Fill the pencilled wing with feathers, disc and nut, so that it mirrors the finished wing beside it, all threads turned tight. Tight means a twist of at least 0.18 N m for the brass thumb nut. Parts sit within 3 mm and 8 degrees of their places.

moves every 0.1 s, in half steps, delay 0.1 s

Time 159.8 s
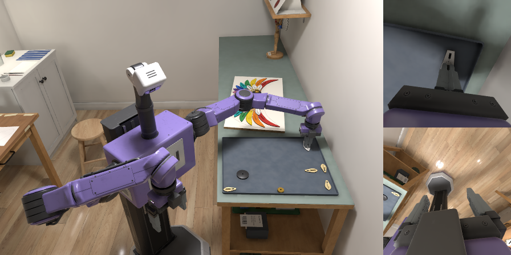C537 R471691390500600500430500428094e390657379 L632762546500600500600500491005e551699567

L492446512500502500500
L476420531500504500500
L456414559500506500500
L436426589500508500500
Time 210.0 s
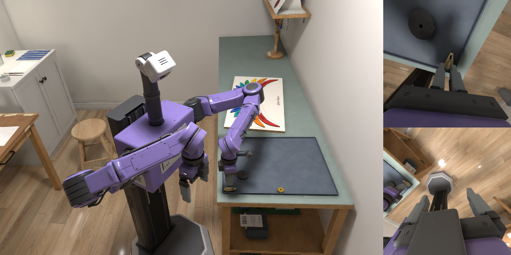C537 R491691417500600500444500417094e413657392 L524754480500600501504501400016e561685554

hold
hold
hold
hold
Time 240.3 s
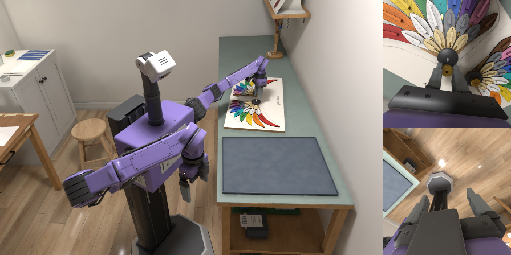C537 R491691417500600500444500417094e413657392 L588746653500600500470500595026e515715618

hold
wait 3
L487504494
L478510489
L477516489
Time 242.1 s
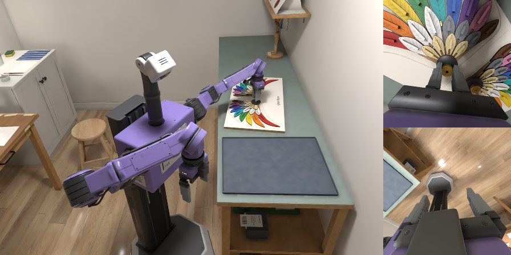C537 R491691417500600500444500417094e413657392 L584750651500600500470500595026e510719619

L500510500
L500514500
L500514500
L500514500
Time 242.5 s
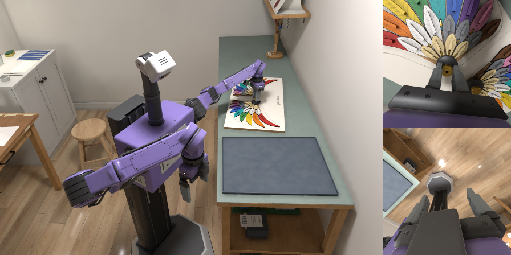C537 R491691417500600500444500417094e413657392 L584752651500600500470500595026e510720619

L500512500
hold
L500498500
hold
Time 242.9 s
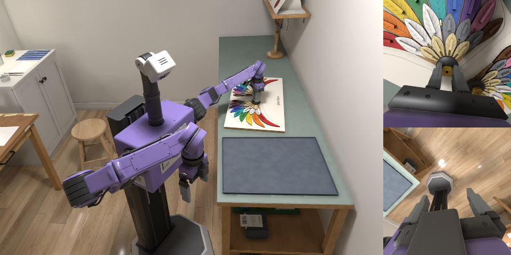C537 R490691417500600500444500417094e413657392 L584752651500600500470500595026e510720618

hold
hold
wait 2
L497498501500542500506
L497500501500584500500
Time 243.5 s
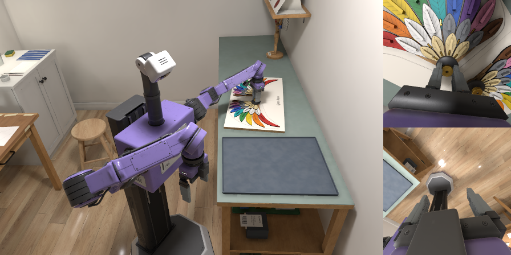C537 R491691417500600500444500417094e413657392 L584752651500600500471500596026e510720619

L499500502500620500500
L499500502500636500500
L499500502502642501500
L499500502502644501500
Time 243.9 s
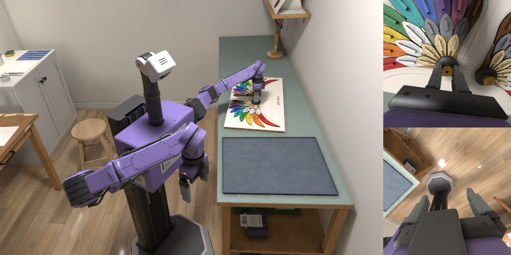C537 R491691417500600500444500417094e413657392 L584753651501600500539500592026e509717620

L499500502502644501500
L499500502502644501500
L499500502500644500500
L499500502500644500500
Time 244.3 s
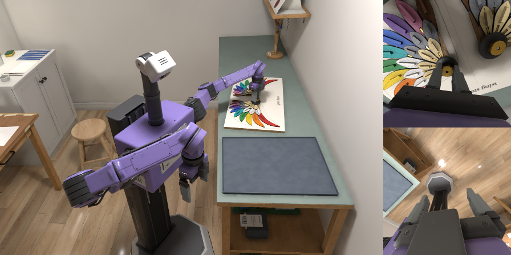C537 R491691417500600500444500417094e413657392 L585753651500600500592500539026e508713621

L499500502500644500500
L500500500500644500500
L500500500500644500500
L500500500500644500500
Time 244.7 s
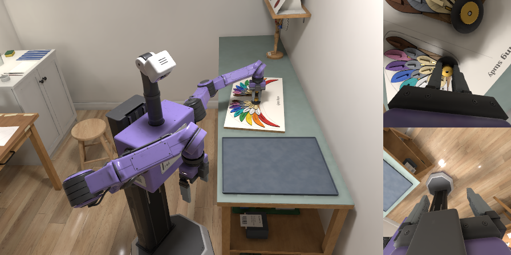C537 R491691417500600500444500417094e413657392 L585753651500600500596500473026e507709622

L500500500500644500500
L500500500500644500500
L500500500500644500500
L500500500500644500500
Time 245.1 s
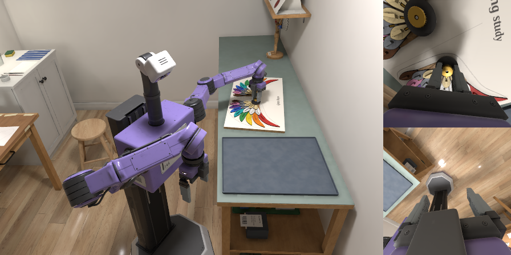C537 R491691417500600500444500417094e413657392 L585753651500600500550500414026e507706622

L500500500501644498500
L498500499501644498500
L498500499500644500500
L498500499500644500500
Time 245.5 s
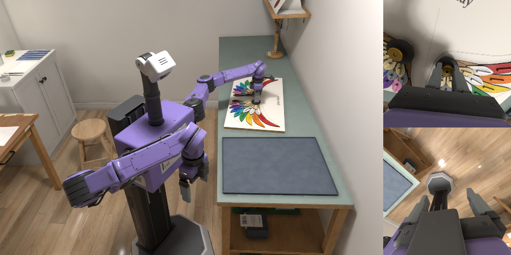C537 R491691417500600500444500417094e413657392 L585753651500600500476500403026e506703623

L498500499500644500500
L498500499500644500500
L498500499500644500500
L497500501500638500500
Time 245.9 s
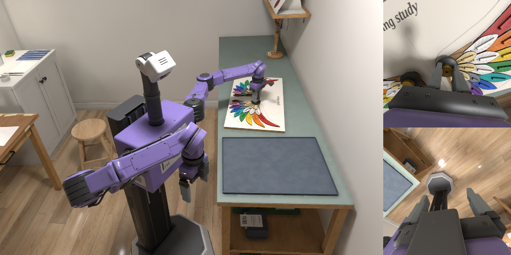C537 R491691417500600500444500417094e413657392 L585753651500600500410500455026e506700623

L497500501500602500500
L497500501500560500500
hold
hold
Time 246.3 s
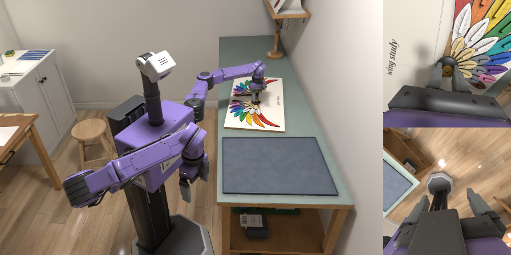C537 R491691417500600500444500417094e413657392 L585753651500600500400500497026e506699623

hold
hold
L499500502502488501510
L499500502502472501500
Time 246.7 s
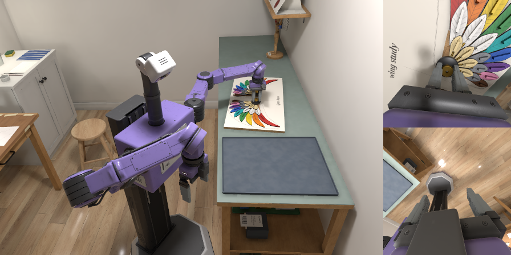C537 R491691417500600500444500417094e413657392 L585753651500600500400500499026e506699623

L499500502502434501500
L500500500500396500500
L500500500500368500500
L500500500500354500500
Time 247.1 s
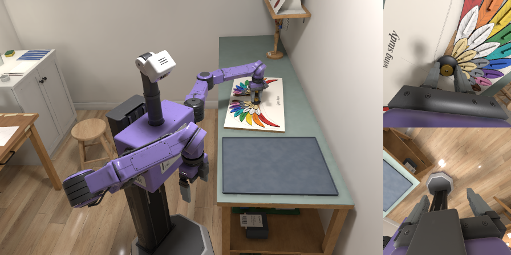C537 R491691417500600500444500417094e413657392 L584753651500600500407500463036e506700623

L500500500500348500500
L500500500501346498500e502516501
L500500500501346498500
L500500500502346501500
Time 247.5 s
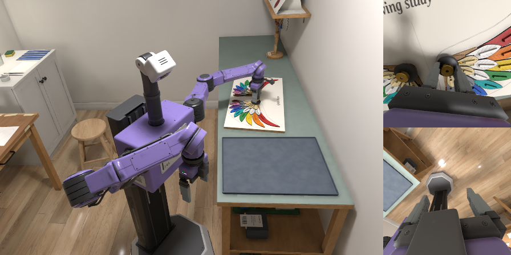C537 R491691417500600500444500417094e413657392 L585753651500600500462500407036e506703623

L500500500500346500500
L500498500500346500500
L500498500500344500500
L500500500500344500500
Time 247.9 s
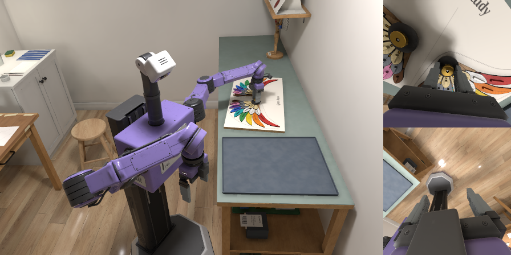C537 R491691417500600500444500417094e413657392 L585753651500600500551500414036e506706622

L500500500502346501500
L500500500502346501500
L500500500502346501500
L501500498501346498500
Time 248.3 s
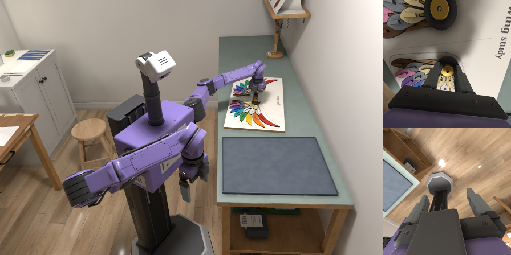C537 R491691417500600500444500417094e413657392 L585753651500600500595500470036e507710622

L500500500501346498500
L500500500501346498500
L500500500500346500500
L498500499500346500500
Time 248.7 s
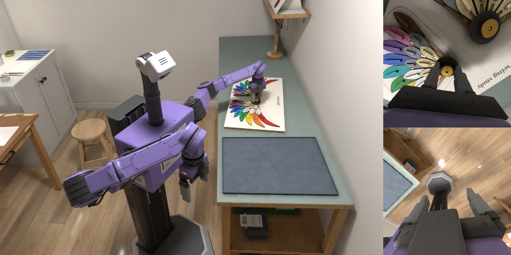C537 R491691417500600500444500417094e413657392 L585753651500600501587500550036e508714621

L500500500500346500500
L500500500500346500500
L501500498500346500500
L500500500500352500500
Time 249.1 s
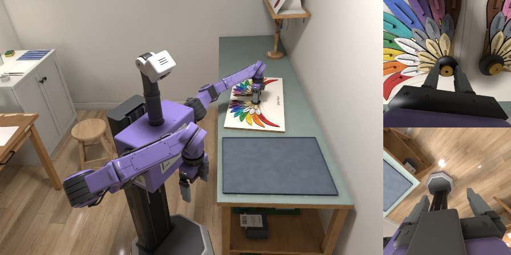C537 R491691417500600500444500417094e413657392 L585753651500600500522500597036e510718619

L500500500500390500500
hold
hold
hold
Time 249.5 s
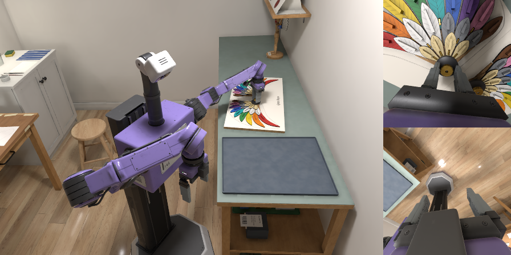C537 R491691417500600500444500417094e413657392 L585753651500600500467500594036e511721618

hold
hold
L500498500500542500487
L500498500500586500500
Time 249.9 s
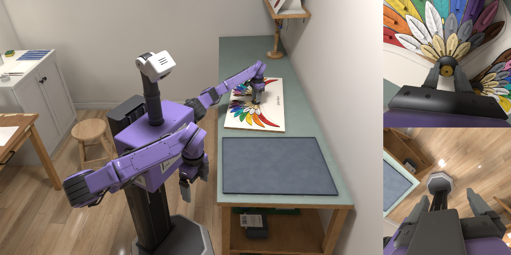C537 R491691417500600500444500417094e413657392 L585753651500600500465500594034e511721618

L500498500500622500500
L500498500500638500500
L500498500500644500496
L499498502500646500500
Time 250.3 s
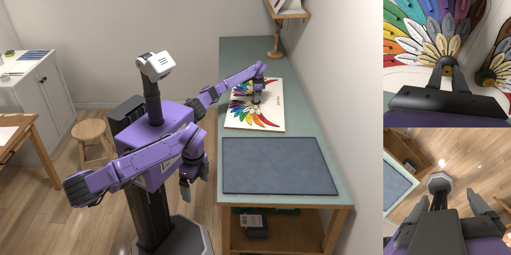C537 R491691417500600500444500417094e413657392 L585753651500600500525500597027e510717620

L499498502500646500500
L499498502500644500500
L499498502500644500500
L499498502500640500500
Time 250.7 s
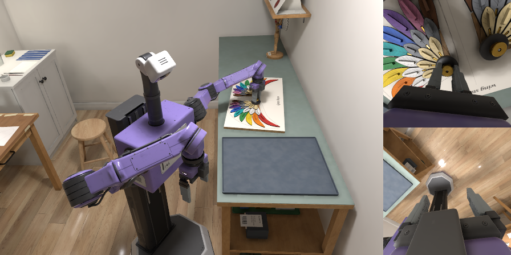C537 R491691417500600500444500417094e413657392 L585753651500600500590500543027e508714621

L499498502502616501500
L499498502502588501500
L499498502502566501500
L499498502500556500500
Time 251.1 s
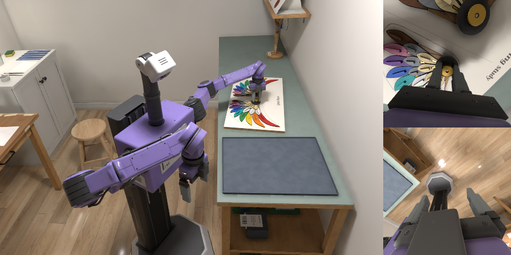C537 R491691417500600500444500417094e413657392 L585753651500600500600500493027e507711621

L499498502500550500500
L499500502500554500500
L499500502500576500500
L499500502500604500500
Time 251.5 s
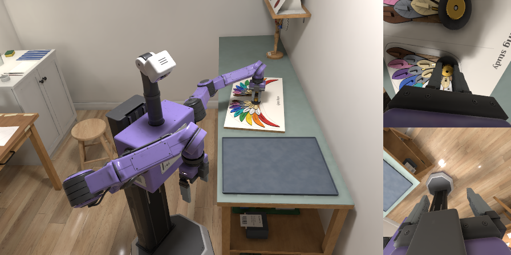C537 R491691417500600500444500417094e413657392 L585753651500600500594500465026e507710622

L499500502500626500500
L499500502500638500500
L499500502500642500500
L499500502500644500500
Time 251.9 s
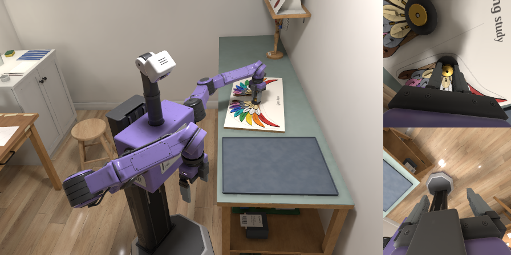C537 R491691417500600500444500417094e413657392 L585753651500600500553500415026e506706622

L499500502500646500500
L499500502500646500500
L500500500500646500500
L500500500500644500500
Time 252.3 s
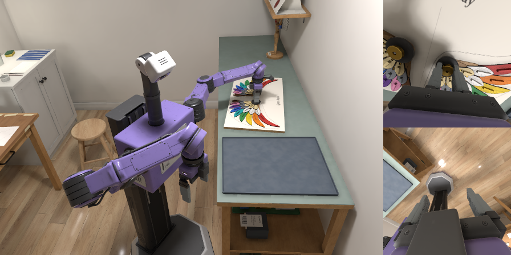C537 R491691417500600500444500417094e413657392 L585753651500600500478500402026e506703623

L500500500500644500500
L500500500502644501500
L500500500502646501500
L500500500500638500500
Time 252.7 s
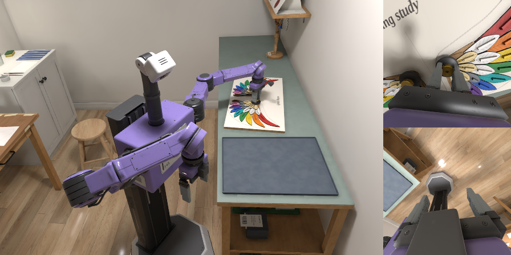C537 R491691417500600500444500417094e413657392 L585753651500600500416500445026e506700623

L500500500500602500500
L500500500499560502500
hold
hold
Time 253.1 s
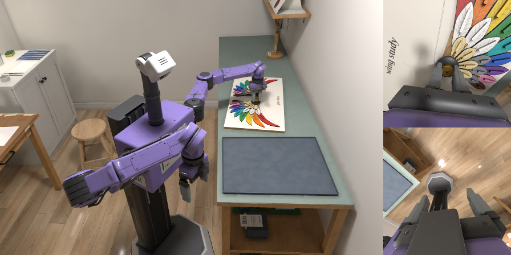C537 R491691417500600500444500417094e413657392 L585753651500600500400500495026e506699623

hold
hold
L500498500500488500510
L500498500500472500500e498496499
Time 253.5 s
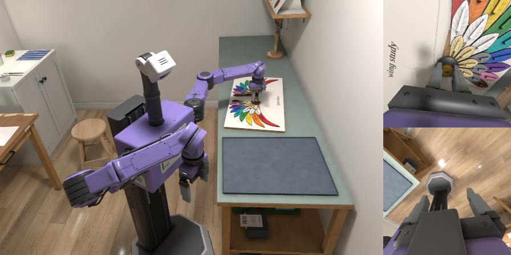C537 R491691417500600500444500417094e413657392 L585753651500600500400500497026e506699623

L500498500500434500500
L498498499500396500500
L498500499500366500500
L500500500500352500500
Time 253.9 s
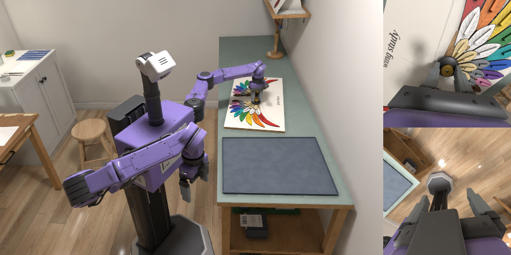C537 R491691417500600500444500417094e413657392 L585753651500600500408500462036e506700623

L500500500500348500500
L500500500501346498500
L500500500501346498500
L500500500500346500500
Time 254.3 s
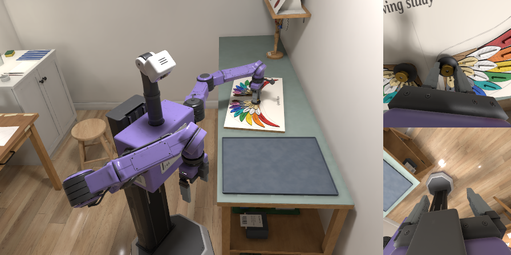C537 R491691417500600500444500417094e413657392 L585753651500600500474500403036e506703623

L500500500500344500500
L500500500500344500500
L500500500500344500500
L498500499500346500500
